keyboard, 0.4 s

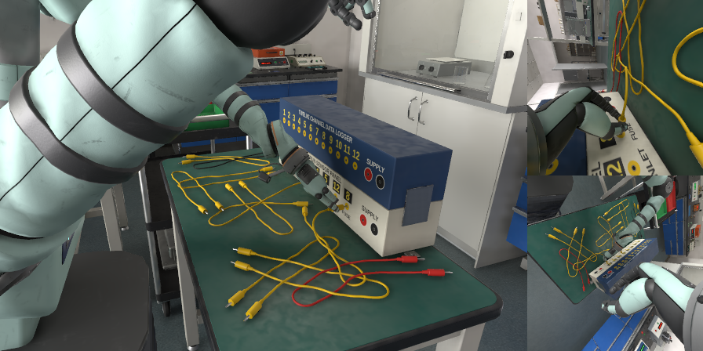R 117 6 503, 54 80 -26, -24 44 87, 8, tips 13 24 105, 13 54 105, 6 37 63. L 153 402 762, 63 76 17, -32 5 95, 1, tips 14 -29 104, 13 -49 105, 6 -38 52. Base. Camera 458, 0 39 92, 100 1 0

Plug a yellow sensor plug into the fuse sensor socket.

R> x1 L> d4 f2 w2 x1 thumb 0 -2 -1 index 1 2 -2
